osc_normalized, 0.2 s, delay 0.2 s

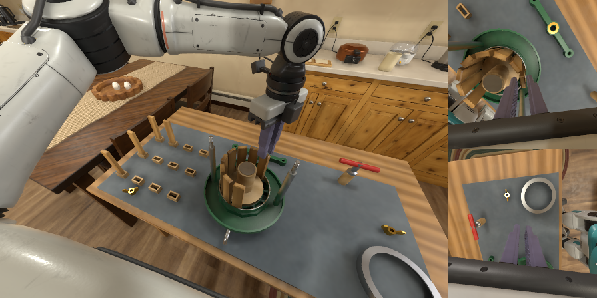R 380 -330 313, 0 0 -100, -93 36 0, 12. L 463 0 207, 0 0 -100, 81 -59 0, 19. Base. Head 17 46. Camera 147 24 520, 67 21 -72, 29 -96 0

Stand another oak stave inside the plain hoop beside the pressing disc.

[0.000, 0.000, 0.000, 0.000, 0.000, 0.000, 0.82, 0.071, 0.252, 0.026, 0.006, -0.001, 0.087, 0.70, 0.000, 0.000, 0.000, 0.000, 0.000]
